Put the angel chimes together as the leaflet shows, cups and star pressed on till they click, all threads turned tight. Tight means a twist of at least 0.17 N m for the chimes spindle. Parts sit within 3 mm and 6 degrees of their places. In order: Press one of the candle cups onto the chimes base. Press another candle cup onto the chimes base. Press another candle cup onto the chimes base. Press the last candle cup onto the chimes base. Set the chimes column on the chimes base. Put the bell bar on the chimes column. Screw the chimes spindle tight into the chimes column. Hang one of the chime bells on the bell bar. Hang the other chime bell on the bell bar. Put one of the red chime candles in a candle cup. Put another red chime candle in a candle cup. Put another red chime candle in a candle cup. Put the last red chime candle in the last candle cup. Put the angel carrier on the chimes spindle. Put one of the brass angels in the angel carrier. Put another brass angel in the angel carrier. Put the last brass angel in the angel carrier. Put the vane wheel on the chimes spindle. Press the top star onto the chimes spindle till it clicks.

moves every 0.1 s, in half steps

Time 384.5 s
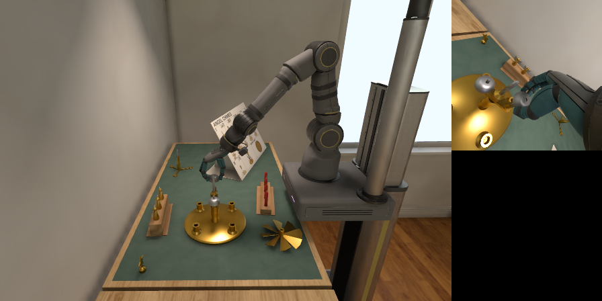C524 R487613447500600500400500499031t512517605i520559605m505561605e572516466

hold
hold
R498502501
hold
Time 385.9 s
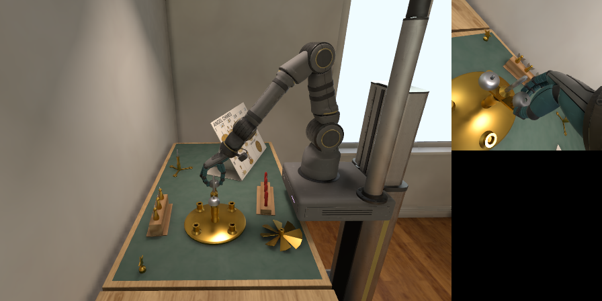C524 R487617447501600499400501499031t512516605i520560605m505561605e569517465

R498508501
R500508500
R498508501
R500508500
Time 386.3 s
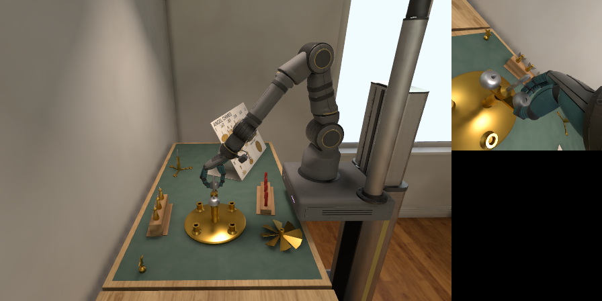C524 R487619447501600499400501499031t512516605i520560605m505561605e568517465

R498506501
R498506501
R498506501
R500506503
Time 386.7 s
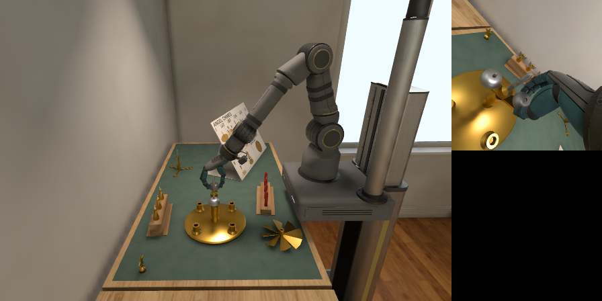C524 R487620447501600499400501499031t512516605i520560605m505561605e567518464

R501506502
hold
R500504500
R498504501
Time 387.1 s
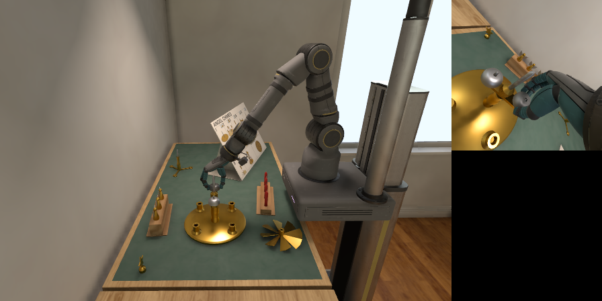C524 R487621447501600500400501499031t512516605i520560605m505561605e566518464

hold
hold
hold
hold
R498506501t500503500i500498500m500498500
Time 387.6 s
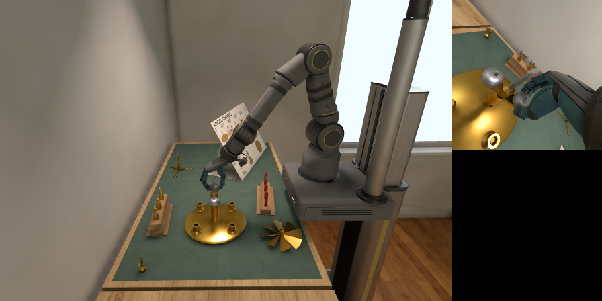C524 R487621447501600499400501499031t512516605i520560605m505561605e566518464

R500510500t500501500i500499500m500499500
R500512500t500499500i500501500m500501500
Rt500499500i500502500m500502500
Rt500498500i500503500m500503500
